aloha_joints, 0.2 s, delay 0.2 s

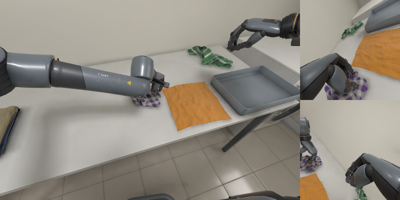R joints -1 88 22 108 114 -51 -21, 569 -381 1106, 35 24 -91, 74 52 42, 0, tips 17 42 123, 24 54 124, 6 53 125, -13 52 121. L joints 95 39 -99 105 54 -47 74, 570 -95 899, 1 0 -100, -85 53 -1, 29, tips 16 -24 123, 26 -69 124, 6 -70 124, -15 -70 121. Torso joints 594. Base. Head -7 49. Camera 128 -9 1346, 66 -8 -75, -12 -99 0
[1.657, 0.679, -1.730, 1.840, 0.946, -0.818, 1.292, 0.30, 0.016, -0.024, 0.123, 0.026, -0.069, 0.124, 0.006, -0.070, 0.124, -0.015, -0.070, 0.121, -0.020, 1.539, 0.376, 1.881, 1.994, -0.884, -0.373, 0.00, 0.017, 0.042, 0.123, 0.024, 0.054, 0.124, 0.006, 0.053, 0.125, -0.013, 0.052, 0.121, 0.594, 0.000, 0.000, 0.000, -0.119, 0.849]

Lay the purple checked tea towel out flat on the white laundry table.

[1.678, 0.682, -1.760, 1.789, 1.103, -0.622, 0.948, 0.34, 0.016, -0.022, 0.123, 0.026, -0.072, 0.124, 0.006, -0.072, 0.125, -0.015, -0.072, 0.121, -0.018, 1.541, 0.376, 1.880, 1.995, -0.886, -0.372, 0.00, 0.018, 0.043, 0.122, 0.024, 0.051, 0.124, 0.006, 0.053, 0.124, -0.013, 0.052, 0.121, 0.593, 0.000, 0.000, 0.000, -0.119, 0.849]
